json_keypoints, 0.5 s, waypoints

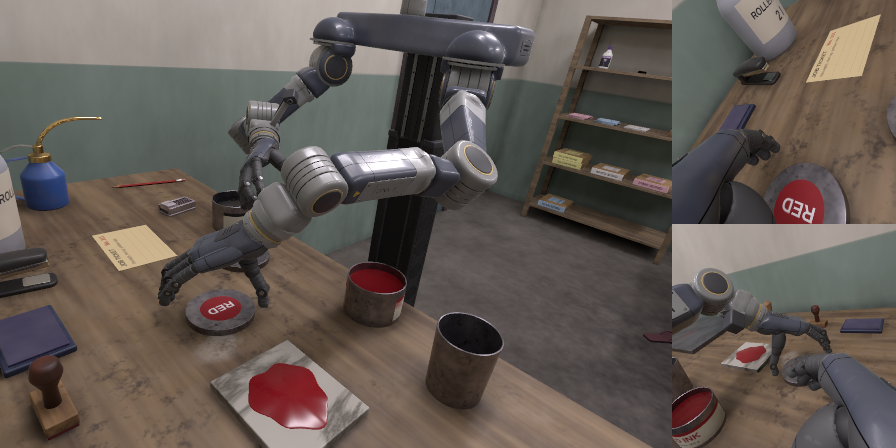R 493 110 1000, -10 80 -59, 98 18 9, 96, tips 15 -18 120, 21 111 121, 4 112 122, -13 113 118, -28 110 98. L 692 202 910, 2 -5 -100, -71 70 -5, 96, tips 15 19 119, 21 -113 120, 4 -113 121, -13 -114 118, -29 -111 97. Camera 966 651 1280, -69 -60 -41, -69 71 11
{"right": {"points": [504.3, 14.1, 1070.2, 436.1, 99.7, 994.2, 549.6, 121.1, 1005.0], "thumb": [14.7, -17.6, 120.0], "index": [20.9, 111.3, 121.0], "middle": [3.9, 111.9, 121.9], "ring": [-12.6, 112.5, 117.9], "little": [-28.3, 110.0, 98.4]}, "left": {"points": [689.5, 208.7, 1030.1, 651.4, 243.3, 907.1, 733.5, 161.5, 913.4], "thumb": [15.1, 19.2, 118.8], "index": [20.9, -112.6, 120.2], "middle": [4.0, -113.2, 121.4], "ring": [-12.5, -114.3, 117.6], "little": [-28.6, -110.8, 97.2]}}

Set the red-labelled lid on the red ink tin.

{"right": {"points": [504.2, 14.1, 1070.3, 436.0, 99.7, 994.3, 549.5, 121.1, 1005.1], "thumb": [14.8, -18.0, 119.9], "index": [20.9, 111.5, 120.9], "middle": [3.9, 112.1, 121.9], "ring": [-12.6, 113.2, 117.7], "little": [-28.5, 109.6, 98.6]}, "left": {"points": [689.4, 208.1, 1007.2, 651.4, 242.9, 884.2, 733.4, 161.0, 890.5], "thumb": [15.2, 19.7, 119.2], "index": [20.9, -112.8, 120.1], "middle": [4.0, -113.3, 121.4], "ring": [-12.6, -114.5, 117.1]}}
